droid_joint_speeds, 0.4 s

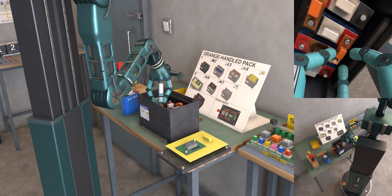R joints -76 -4 128 -12 -90 -163, 171 283 145, -4 -6 -100, -57 -82 7, 27, tips 0 -22 153, 18 11 152, -19 11 152. Torso joints 822. Base. Camera 614 -888 630, -37 86 -35, 93 37 -7

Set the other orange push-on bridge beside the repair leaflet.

[0.00, -0.03, -0.10, 0.00, 0.12, 0.02, 0.81, 0.000, 0.000, 0.000, 0.000, 0.000, 0.000, 0.000, 0.000, 0.000, 0.000, 0.000, 0.000, 0.000]
